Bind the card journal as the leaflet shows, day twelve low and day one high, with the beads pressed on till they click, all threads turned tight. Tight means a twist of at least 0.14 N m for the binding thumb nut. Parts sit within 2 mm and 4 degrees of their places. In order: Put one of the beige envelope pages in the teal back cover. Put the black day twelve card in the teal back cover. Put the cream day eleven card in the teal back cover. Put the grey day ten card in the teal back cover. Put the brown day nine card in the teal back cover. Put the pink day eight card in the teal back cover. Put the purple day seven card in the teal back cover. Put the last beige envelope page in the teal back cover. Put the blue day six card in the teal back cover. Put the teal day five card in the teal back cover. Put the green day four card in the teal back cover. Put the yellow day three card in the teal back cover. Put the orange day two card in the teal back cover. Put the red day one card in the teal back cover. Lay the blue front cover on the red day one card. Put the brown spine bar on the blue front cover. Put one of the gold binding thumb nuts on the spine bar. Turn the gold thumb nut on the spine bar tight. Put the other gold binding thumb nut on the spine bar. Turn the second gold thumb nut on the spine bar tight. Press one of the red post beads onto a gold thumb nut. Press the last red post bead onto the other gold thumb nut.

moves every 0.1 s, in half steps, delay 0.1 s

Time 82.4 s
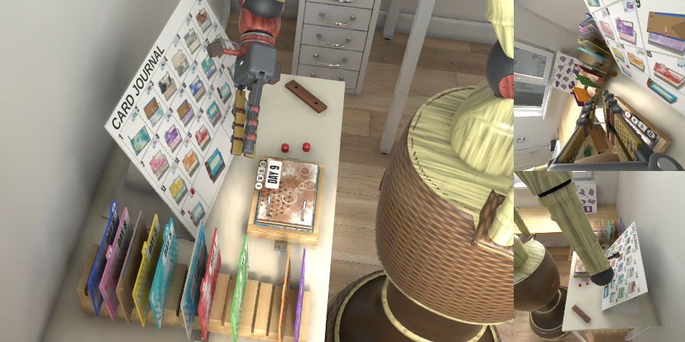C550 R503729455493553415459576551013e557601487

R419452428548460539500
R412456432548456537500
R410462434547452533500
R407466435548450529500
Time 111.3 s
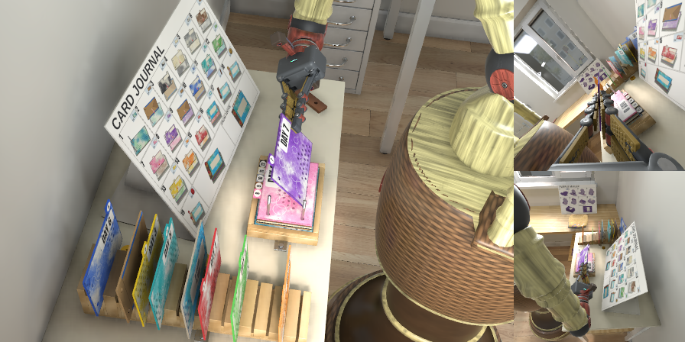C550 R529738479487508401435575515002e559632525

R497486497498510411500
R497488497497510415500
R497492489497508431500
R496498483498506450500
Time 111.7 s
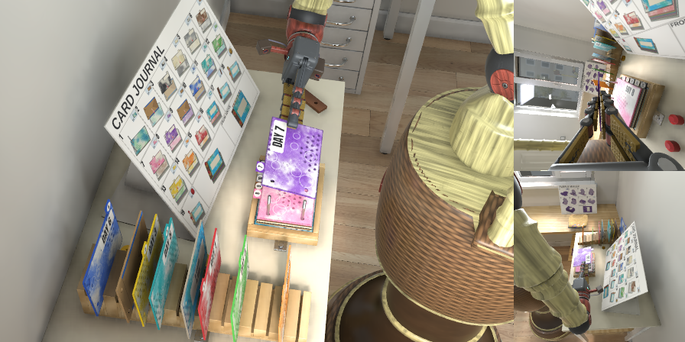C550 R528736478487514402489598515002e559627523

R498502475499504473500
R498502475
hold
R501498494
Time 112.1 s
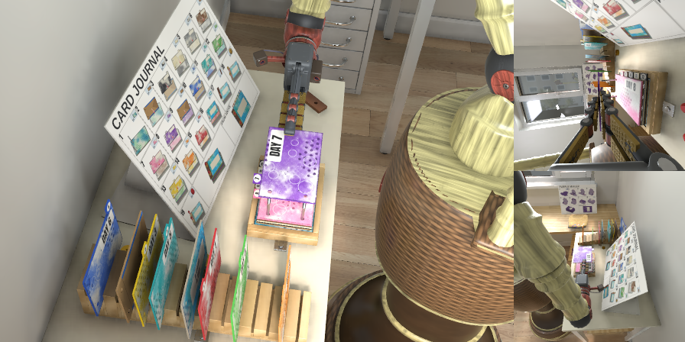C550 R527737474487515402501599515002e557627521

hold
R502498499
hold
R502498499500500498500
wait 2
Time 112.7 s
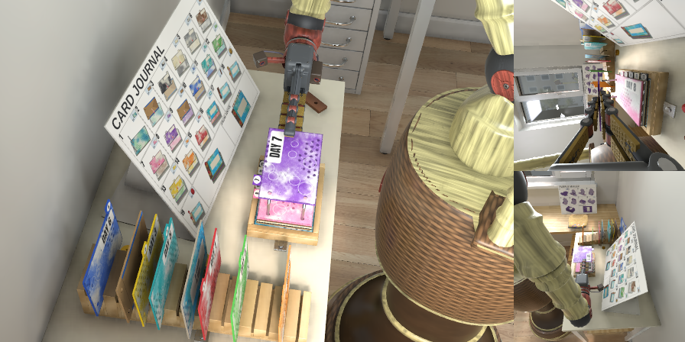C550 R527737474487515402502599515002e557626521

hold
R502500500
R502506500
R502512499
R500514498
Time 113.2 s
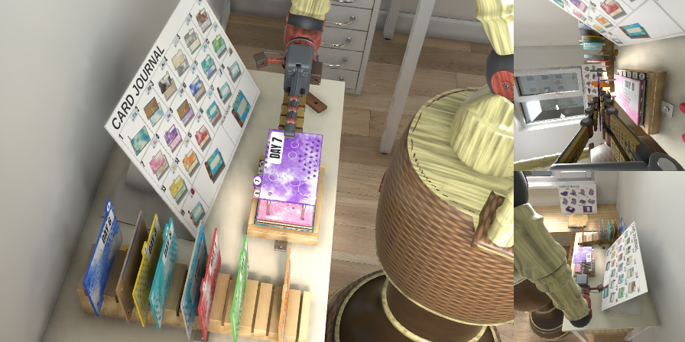C550 R527739474487515402502599515002e557628522

R500514498
R502512499
R502506499
hold
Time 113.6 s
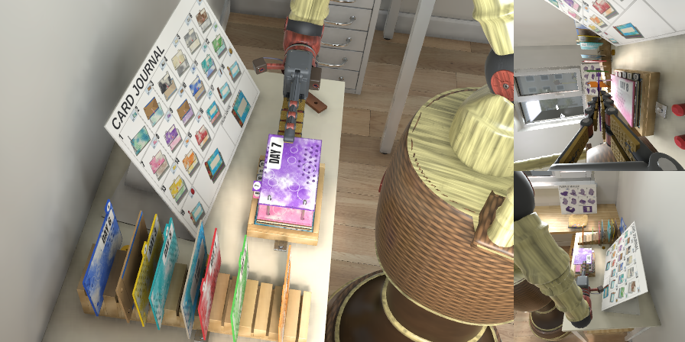C550 R527742474487515402502599515002e556630523

hold
hold
R502512499
R502528499
R502538499500502500500
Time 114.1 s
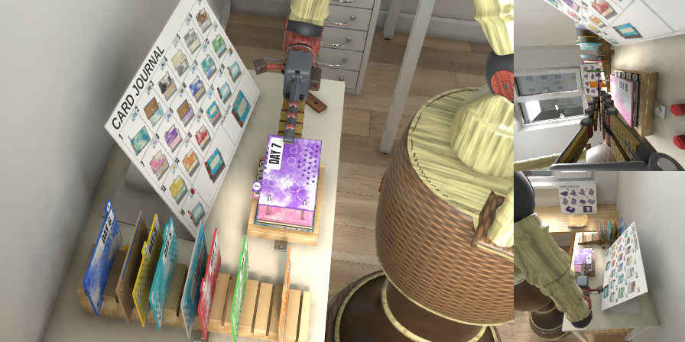C550 R527744474487515402502599515002e555633524

R500540498
R500530498
R500518498502500500510
R500506498502500500507
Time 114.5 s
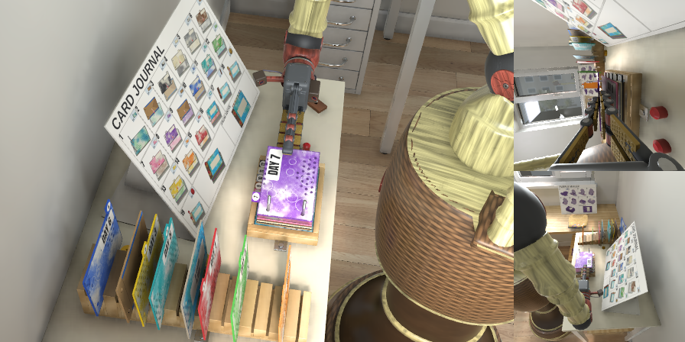C550 R527751474487515402502599515002e553639526

hold
hold
hold
hold
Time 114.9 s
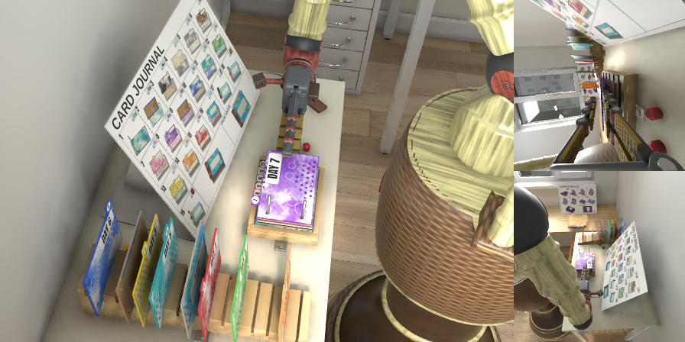C550 R527752474487516402502599515013e553639526

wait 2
R503498511
R506498526
R508496541
R506492543500500502500
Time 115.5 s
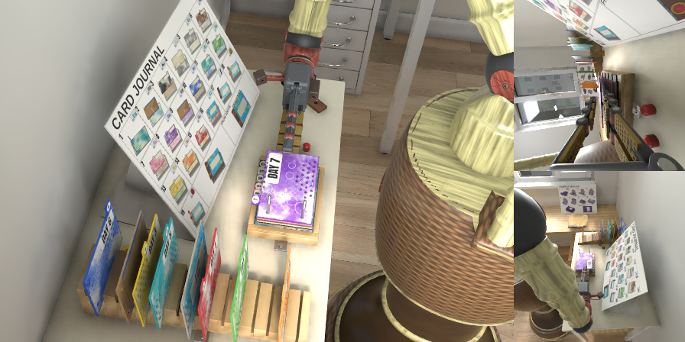C550 R528752479486516402502599515013e555640528

R487480511503500505500
R466466471508498508500
R446454437521494516500
R433446423532488527500
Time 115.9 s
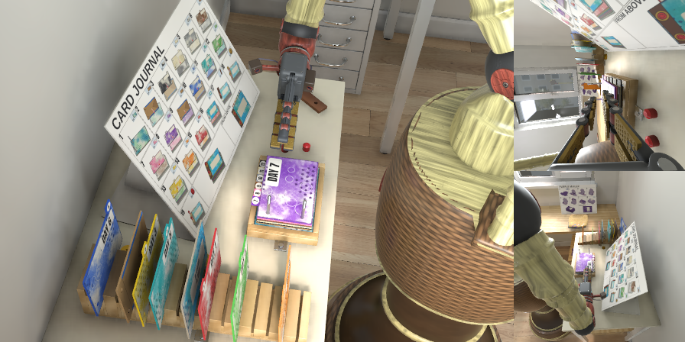C550 R522746476487521403496597522013e553632521

R426444419542482538500
R421446420550476546500
R419448421554470549500
R417448421556464547500
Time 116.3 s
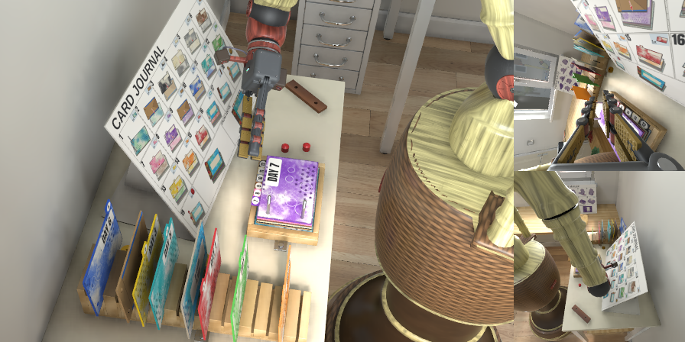C550 R505736459492550414462579549013e554609495

R415450422556458545500
R415452422556454541500
R415456420553450536500
R414460418549448533500
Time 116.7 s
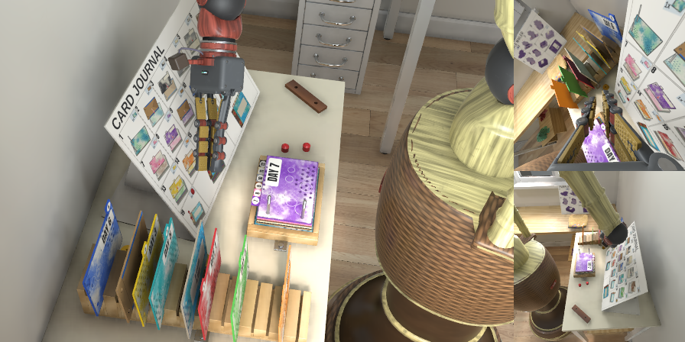C550 R487727441499579438427541554013e559596471

R414462416548444529500
R416464417548442523500
R423470422543446517500
R435478432536454511500
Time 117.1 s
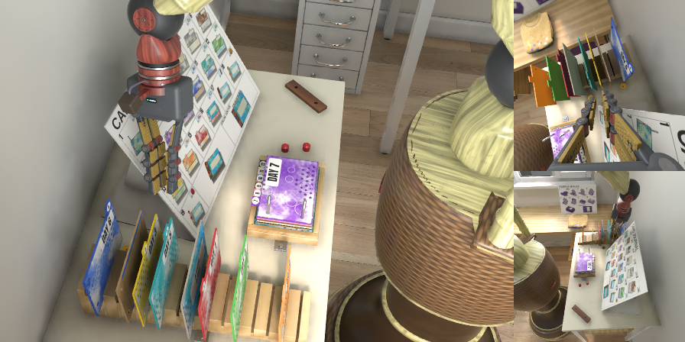C550 R470720424504595469405513528013e554596453

R460492455523468506500
R479500476512482503500
R496504493503492503500
hold
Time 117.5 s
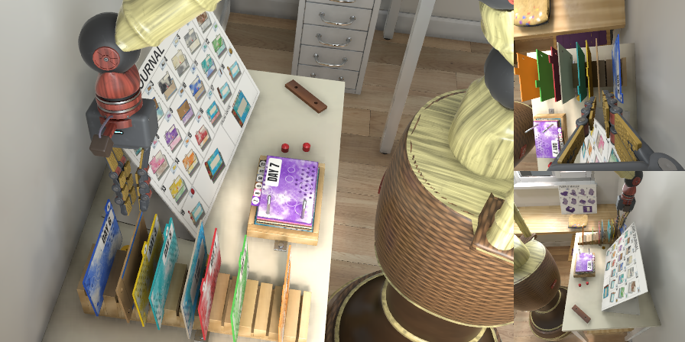C550 R463720417505598482401508513013e550599446

hold
hold
hold
hold
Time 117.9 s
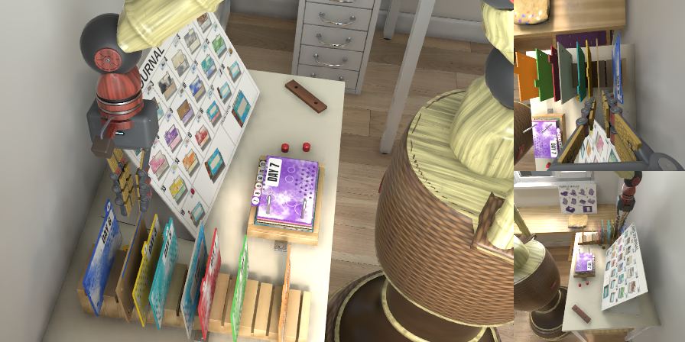C550 R463720417505598481401507513013e550599446

R503496503
R503496505
hold
R503496503
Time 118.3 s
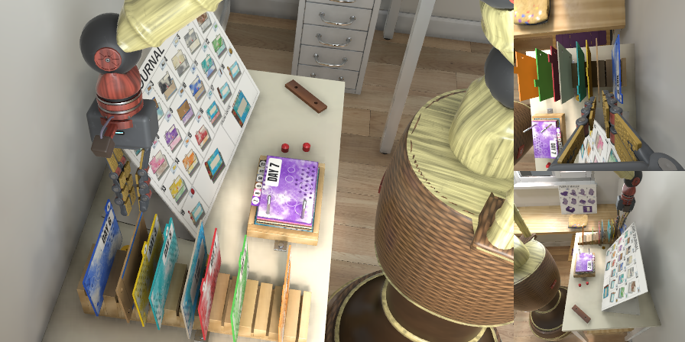C550 R463720417505598481401507513013e550599446

hold
hold
R505512497
R508528494
R508542492
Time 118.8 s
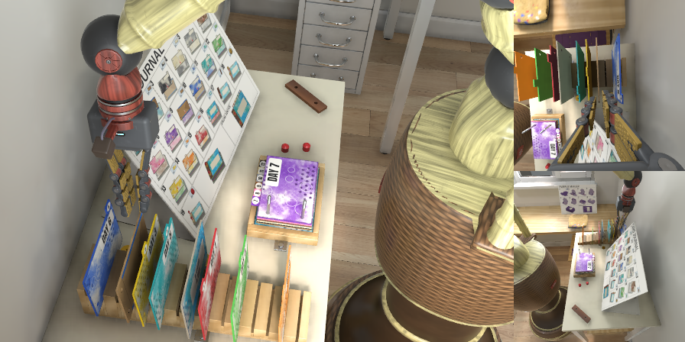C550 R464723417505598481401507513013e549600446

R506540493
R505530495
R505514497
hold
